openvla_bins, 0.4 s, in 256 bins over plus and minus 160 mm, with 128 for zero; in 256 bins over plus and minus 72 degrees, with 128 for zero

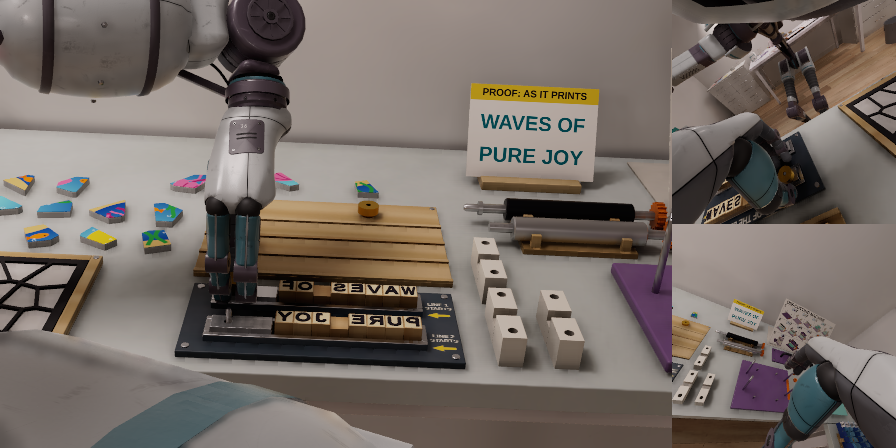R 375 -105 675, -5 89 45, 37 -40 84, 119, tips 21 -14 152, 30 130 154, 6 130 155. L -103 50 919, -4 89 45, -6 -45 89, 36, tips 21 -29 153, 34 -86 155, 9 -86 154. Camera 502, 5 -89 -45

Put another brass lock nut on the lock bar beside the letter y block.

128 128 128 128 128 128 255 128 128 128 128 128 128 128 128 128 142 101 136 129 116 123 72 128 128 128 128 128 128 128 128 128
